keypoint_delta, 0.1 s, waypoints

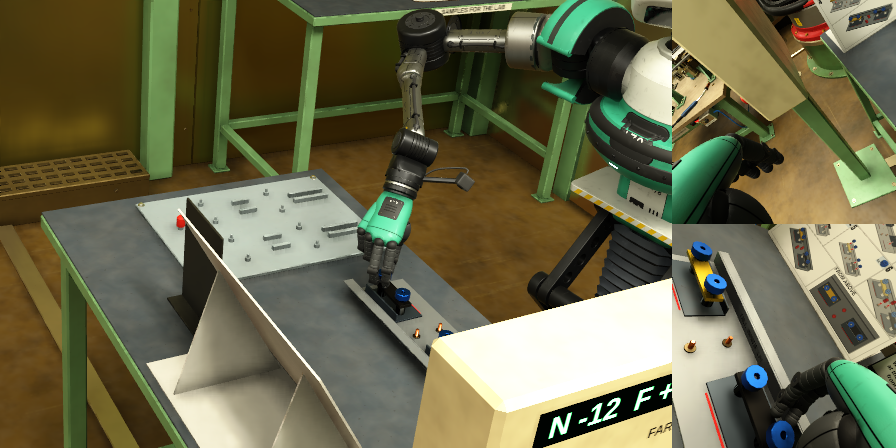R 193 977 1582, 0 100 1, -39 1 -92, 26, tips 14 26 124, 23 67 125, 6 67 125, -10 41 57, -22 41 52. L 700 789 1142, 0 100 0, 78 0 62, 96, tips 15 12 123, 21 -106 124, 4 -106 125, -13 -107 122, -28 -104 102. Base. Camera 1018, 5 49 87, 99 -11 0

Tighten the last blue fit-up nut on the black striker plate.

R498499500479501507525501491t500500500i500500499m500501500r500500503l500500503 L500500500 B500500500
